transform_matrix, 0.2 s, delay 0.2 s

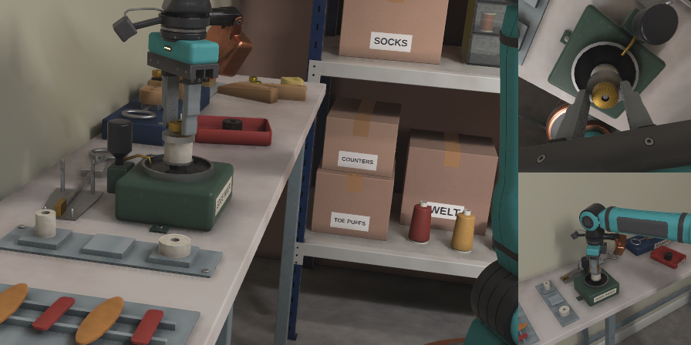R 471 495 133, 0 0 -100, 94 -33 0, 39. Camera -197 1373 414, 49 -82 -30, -84 -53 7
matrix: 0.328 0.945 0.000 0.471 0.945 -0.328 0.001 0.495 0.001 0.000 -1.000 0.133; gripper: 0.039

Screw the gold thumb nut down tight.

matrix: -0.615 0.789 -0.003 0.471 0.789 0.615 -0.003 0.495 0.000 -0.004 -1.000 0.133
